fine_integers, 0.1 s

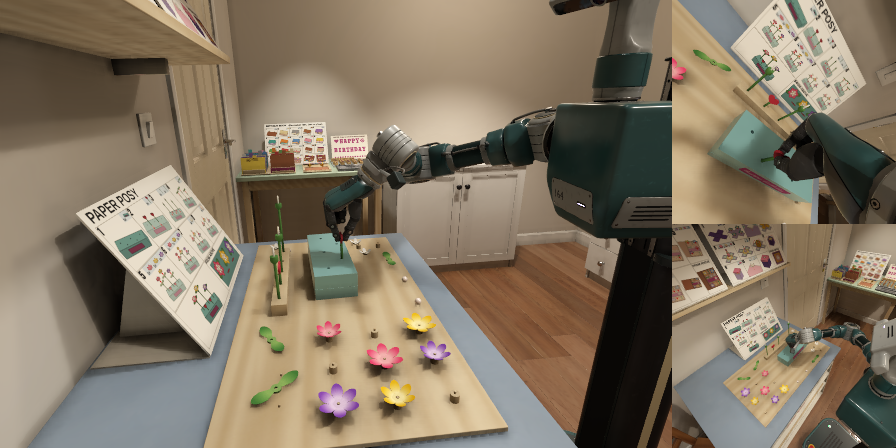R 538 -63 120, 7 -19 -98, 99 16 4, 0, tips 15 39 124, 16 54 126, 6 45 64, -10 42 57, -21 41 52. Base. Camera 490 691 404, 7 -94 -32, -100 -7 -3
53783,-6305,11984,19185,22472,-1497,0,1542,3920,12435,1624,5360,12596,625,4468,6400,-988,4244,5729,-2145,4086,5203,0,0,0

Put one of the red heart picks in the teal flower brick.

53796,-6344,10855,19178,22462,-1499,11,1622,4722,12215,1741,4610,12359,625,4467,6387,-999,4222,5741,-2058,3998,5260,3,4,0
